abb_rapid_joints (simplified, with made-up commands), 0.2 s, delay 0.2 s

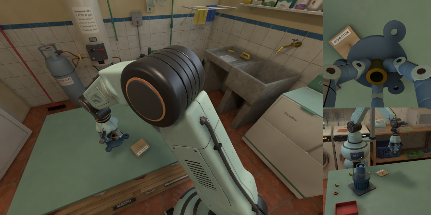R joints -35 29 95 -3 53 -12, 431 300 1033, 0 0 -100, 66 75 0, 20, tips 0 -18 146, 16 9 146, -15 10 146. Torso joints 320. Base. Camera 44 182 1573, 66 -25 -71, -35 -94 0
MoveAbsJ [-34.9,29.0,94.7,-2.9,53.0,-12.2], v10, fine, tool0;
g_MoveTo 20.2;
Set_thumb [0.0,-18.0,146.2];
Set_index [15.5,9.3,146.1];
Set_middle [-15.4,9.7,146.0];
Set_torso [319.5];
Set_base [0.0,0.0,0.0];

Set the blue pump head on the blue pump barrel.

MoveAbsJ [-23.8,24.3,91.2,-2.1,61.1,-24.1], v400, fine, tool0;
g_MoveTo 5.6;
Set_thumb [0.0,2.3,135.7];
Set_index [-8.9,-5.8,129.7];
Set_middle [7.7,-4.8,130.6];
